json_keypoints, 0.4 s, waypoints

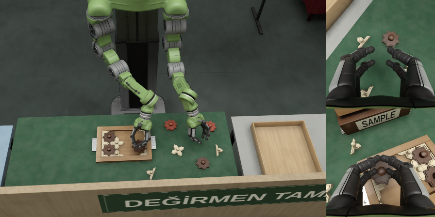R 636 -30 81, 63 -26 -73, -38 -92 0, 0, tips 18 -6 146, 18 7 146, -18 20 147, -18 -16 146. L 631 304 96, 54 30 -79, 48 -88 0, 27, tips 18 22 146, 18 -22 146, -18 -22 146, -18 22 146. Base. Camera 1506 -63 1674, -56 10 -82, 9 99 5
{"right": {"points": [559.9, 1.3, 168.3, 639.5, -20.6, 80.6, 631.8, -39.0, 80.5], "thumb": [18.4, -6.3, 146.0], "index": [18.4, 6.9, 146.0], "middle": [-18.4, 19.7, 146.6], "ring": [-18.4, -16.0, 146.4]}, "left": {"points": [566.3, 268.1, 190.0, 642.4, 283.2, 95.4, 619.6, 324.9, 95.6], "thumb": [18.4, 21.7, 146.5], "index": [18.4, -21.7, 146.1], "middle": [-18.4, -21.7, 146.1], "ring": [-18.4, 21.7, 146.1]}, "base": [0.0, 0.0, 0.000]}

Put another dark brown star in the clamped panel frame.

{"right": {"points": [563.7, 5.4, 145.1, 641.4, -20.2, 56.8, 632.6, -39.0, 56.9], "thumb": [18.4, -3.9, 144.8], "index": [18.4, 3.7, 144.9], "middle": [-18.4, 13.9, 144.6], "ring": [-18.4, -11.2, 145.3]}, "left": {"points": [567.6, 266.8, 190.4, 642.7, 282.7, 95.1, 619.7, 324.6, 96.0], "thumb": [18.4, 21.7, 145.8], "index": [18.4, -22.1, 146.2], "middle": [-18.4, -22.1, 146.2], "ring": [-18.4, 22.1, 146.2]}, "base": [0.1, 0.0, 0.000]}
